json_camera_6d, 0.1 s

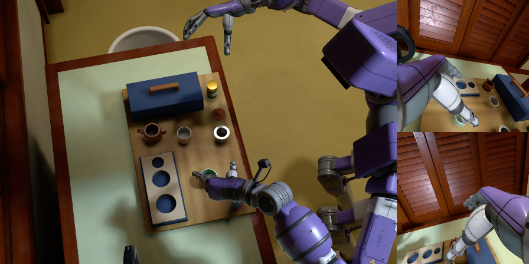R 23 -240 1630, -35 91 24, -94 -35 -5, 96, tips 15 -12 123, 21 106 124, 4 106 125, -13 107 122. L 40 103 1615, -21 -36 91, 96 -25 12, 64, tips 15 8 124, 15 -97 126, 6 -44 75, -10 -40 66. Base. Camera 2438, -2 -48 -87
{"right": {"position": [0.023, -0.240, 1.630], "rotation": [-0.037, 0.243, -0.969, -0.937, -0.347, -0.052], "gripper": 0.096, "thumb": [0.015, -0.012, 0.123], "index": [0.021, 0.106, 0.124], "middle": [0.004, 0.106, 0.125], "ring": [-0.013, 0.107, 0.122]}, "left": {"position": [0.040, 0.103, 1.615], "rotation": [-0.184, -0.898, -0.400, 0.961, -0.249, 0.118], "gripper": 0.064, "thumb": [0.015, 0.008, 0.124], "index": [0.015, -0.097, 0.126], "middle": [0.006, -0.044, 0.075], "ring": [-0.010, -0.040, 0.066]}, "base": [0.000, 0.000, 0.000]}

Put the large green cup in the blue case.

{"right": {"position": [0.023, -0.240, 1.630], "rotation": [-0.037, 0.243, -0.969, -0.937, -0.347, -0.052], "gripper": 0.096, "thumb": [0.015, -0.012, 0.123], "index": [0.021, 0.106, 0.124], "middle": [0.004, 0.106, 0.125], "ring": [-0.013, 0.107, 0.122]}, "left": {"position": [0.037, 0.106, 1.642], "rotation": [-0.183, -0.898, -0.399, 0.961, -0.249, 0.119], "gripper": 0.050, "thumb": [0.015, -0.005, 0.124], "index": [0.015, -0.090, 0.125], "middle": [0.006, -0.044, 0.075], "ring": [-0.010, -0.040, 0.066]}, "base": [0.000, 0.000, 0.000]}
